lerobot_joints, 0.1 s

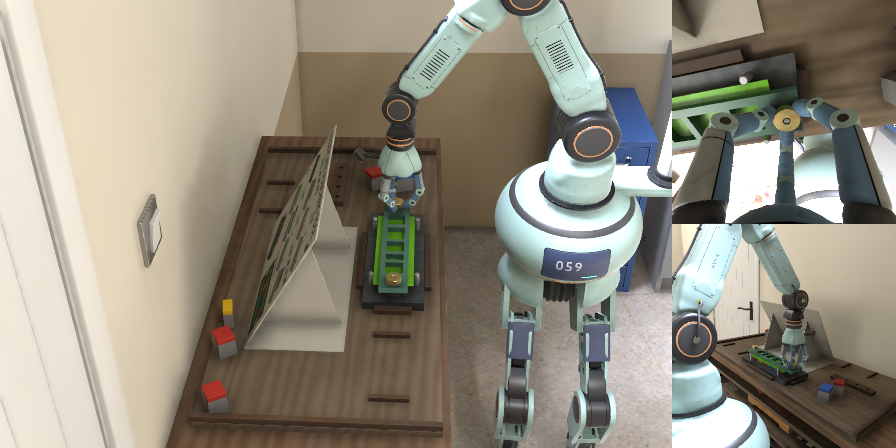R joints 86 21 124 12 34 125, 13 -397 81, -1 -1 -100, -76 65 0, 22, tips 0 -18 145, 23 6 146, -11 10 145. Torso joints 287. Base. Camera 1689 -372 1165, -82 -8 -56, -8 100 -3
{"j1.pos": 86.0, "j2.pos": 20.9, "j3.pos": 124.5, "j4.pos": 12.2, "j5.pos": 34.3, "j6.pos": 124.9, "grip.pos": 15, "thumb_x.pos": 0.0, "thumb_y.pos": -17.9, "thumb_z.pos": 145.3, "index_x.pos": 23.0, "index_y.pos": 6.2, "index_z.pos": 146.0, "middle_x.pos": -10.7, "middle_y.pos": 10.1, "middle_z.pos": 144.7, "t1.pos": 286.5, "forward.pos": 0.0, "left.pos": 0.0, "turn_left.pos": 0.0}

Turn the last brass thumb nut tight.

{"j1.pos": 86.5, "j2.pos": 21.0, "j3.pos": 124.4, "j4.pos": 13.3, "j5.pos": 34.4, "j6.pos": 129.9, "grip.pos": 5, "thumb_x.pos": 0.0, "thumb_y.pos": 1.7, "thumb_z.pos": 134.6, "index_x.pos": -11.9, "index_y.pos": 2.1, "index_z.pos": 128.0, "middle_x.pos": 5.4, "middle_y.pos": -9.8, "middle_z.pos": 129.6, "t1.pos": 286.5, "forward.pos": -0.1, "left.pos": 0.0, "turn_left.pos": 0.0}
